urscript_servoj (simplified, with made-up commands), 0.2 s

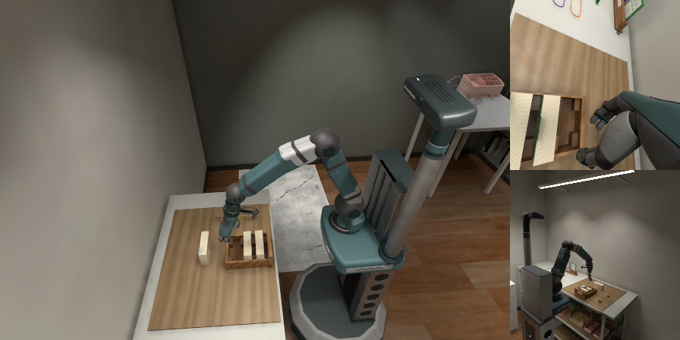R joints -3 17 109 37 -46, 538 12 165, -14 -44 -89, 68 61 -41, 44, tips 15 18 124, 21 77 125, 4 77 125. Torso joints 579. Base. Camera 443 769 1129, -2 -76 -64, -100 7 -5
servoj([-0.0530, 0.2904, 1.9085, 0.6448, -0.8022])
rq_move(137)
set_thumb([0.015, 0.018, 0.124])
set_index([0.021, 0.077, 0.125])
set_middle([0.004, 0.077, 0.125])
set_torso([0.579])
set_base([0.000, 0.000, 0.0000])

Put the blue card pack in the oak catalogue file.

servoj([-0.0639, 0.3372, 1.8471, 0.6879, -1.0282])
rq_move(85)
set_thumb([0.015, 0.007, 0.124])
set_index([0.021, 0.086, 0.125])
set_middle([0.004, 0.086, 0.125])
set_base([0.000, 0.000, 0.0005])
